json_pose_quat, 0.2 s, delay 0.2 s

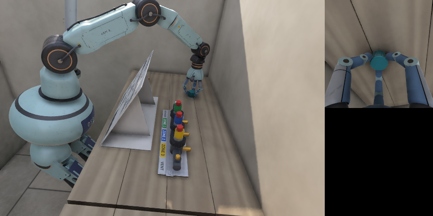R 545 281 27, -1 0 -100, -67 75 0, 39, tips 0 -27 147, 24 14 146, -24 13 146. Base. Camera 370 -713 521, 1 85 -53, 100 4 8
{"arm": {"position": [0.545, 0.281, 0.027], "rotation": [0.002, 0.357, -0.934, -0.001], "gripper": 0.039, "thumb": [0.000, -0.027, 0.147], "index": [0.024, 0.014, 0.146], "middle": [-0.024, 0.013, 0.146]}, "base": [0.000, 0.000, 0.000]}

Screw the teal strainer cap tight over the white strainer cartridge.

{"arm": {"position": [0.540, 0.269, 0.042], "rotation": [0.002, 0.376, -0.927, -0.001], "gripper": 0.021, "thumb": [0.000, -0.008, 0.138], "index": [0.001, 0.000, 0.134], "middle": [-0.001, 0.001, 0.134]}}
